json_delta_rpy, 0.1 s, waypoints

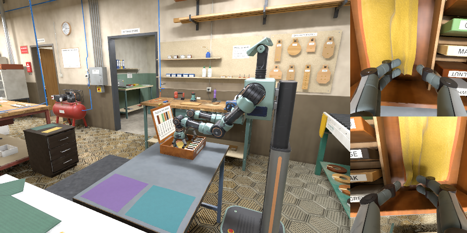R 583 -115 850, 1 11 -99, 100 0 1, 32, tips 0 -25 146, 12 24 147, -12 24 147. L 584 102 850, 2 -10 -99, -100 0 -2, 32, tips 0 25 145, 12 -24 146, -12 -24 147. Base. Camera 4 1399 1458, 42 -88 -24, -90 -43 0

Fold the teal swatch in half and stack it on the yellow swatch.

{"right": {"position": {"x": 0.7, "y": -0.3, "z": 5.9}, "rotation": {"roll": -0.1, "pitch": -0.7, "yaw": 0.0}, "grip": 0.26, "thumb": {"thumb_x": 0.0, "thumb_y": -0.8, "thumb_z": -0.1}, "index": {"index_x": 0.0, "index_y": 0.5, "index_z": 0.0}, "middle": {"middle_x": 0.0, "middle_y": 0.0, "middle_z": 0.3}}, "left": {"position": {"x": 0.1, "y": -0.1, "z": 5.8}, "rotation": {"roll": 0.0, "pitch": -0.8, "yaw": 0.0}, "thumb": {"thumb_x": 0.0, "thumb_y": 0.2, "thumb_z": -0.2}, "middle": {"middle_x": 0.0, "middle_y": -0.1, "middle_z": -0.1}}, "base": {"forward": 0.0, "left": 0.2, "turn_left": 0.0}}
